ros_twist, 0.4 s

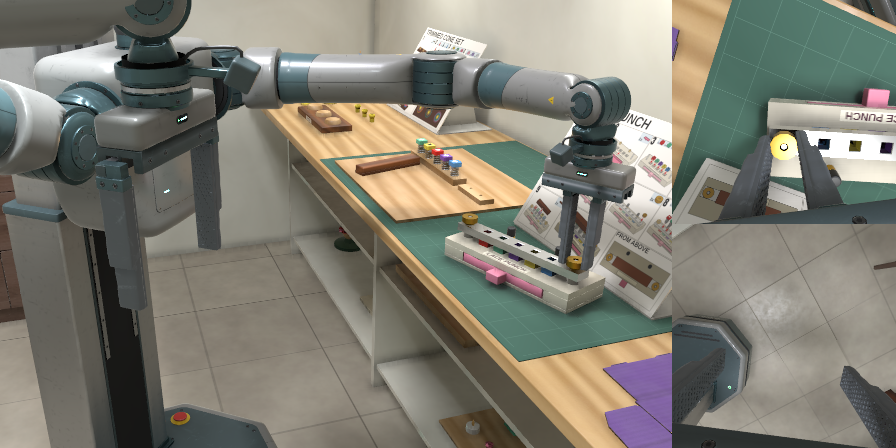R 400 -451 1072, 0 0 -100, 0 -100 0, 128. L 779 120 886, 0 0 -100, -93 36 0, 27. Base. Camera 775 -987 1382, -32 86 -39, 94 35 0

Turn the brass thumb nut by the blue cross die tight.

right_twist: {linear: {x: 0.000, y: 0.000, z: 0.000}, angular: {x: 0.00, y: 0.00, z: 0.00}}
right_gripper: {position: 0.128}
left_twist: {linear: {x: -0.002, y: -0.002, z: -0.001}, angular: {x: -0.02, y: -0.01, z: -1.97}}
left_gripper: {position: 0.000}
cmd_vel: {linear: {x: 0.000, y: 0.000}, angular: {z: 0.000}}
